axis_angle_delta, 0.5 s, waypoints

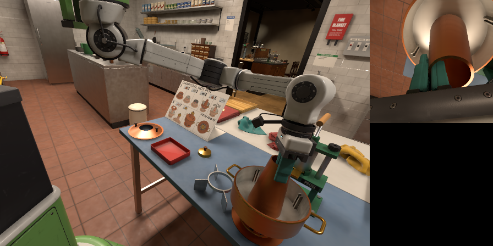R 190 -580 224, -14 0 -99, 99 -7 -14, 8. Base. Camera -207 -392 525, 88 19 -44, 24 -97 8

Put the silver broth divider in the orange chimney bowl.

position: 0.0 0.0 0.0; rotation: -0.46 -0.89 0.08 0.3; gripper: 3.0
base: 0.0 0.0 0.0
